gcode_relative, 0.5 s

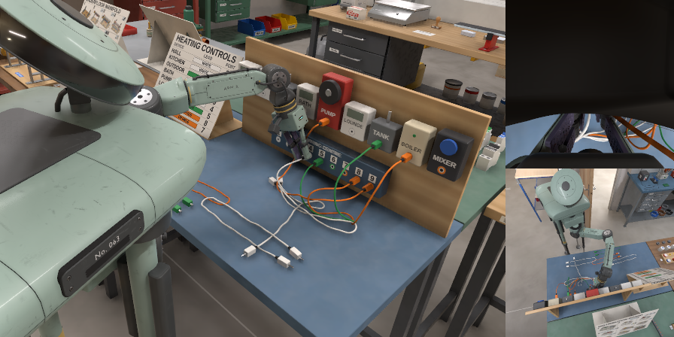R 819 -136 934, 14 -39 -91, -31 -89 33, 14. Base. Camera -258 -466 1558, 78 35 -52, 44 -90 5

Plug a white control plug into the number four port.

G91 G1 X-0.1 Y0.1 Z-0.3 A-0.1 B0.4 C0.2 S25.9
